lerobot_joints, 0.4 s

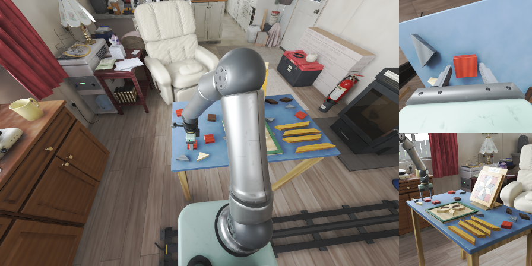R joints -6 32 15 118 -15 31 -53, 462 140 28, 0 0 -100, 99 -11 0, 67. Torso joints 463. Base. Camera 8 142 688, 62 -6 -78, -10 -99 0
{"j1.pos": -5.9, "j2.pos": 31.6, "j3.pos": 14.8, "j4.pos": 118.4, "j5.pos": -14.7, "j6.pos": 31.5, "j7.pos": -52.5, "grip.pos": 61, "t1.pos": 463.2, "forward.pos": 0.0, "left.pos": 0.0, "turn_left.pos": 0.0}

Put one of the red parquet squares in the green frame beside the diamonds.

{"j1.pos": -5.6, "j2.pos": 30.7, "j3.pos": 15.1, "j4.pos": 118.4, "j5.pos": -14.3, "j6.pos": 32.3, "j7.pos": -52.7, "grip.pos": 45, "t1.pos": 463.3, "forward.pos": 0.0, "left.pos": -0.1, "turn_left.pos": 0.0}
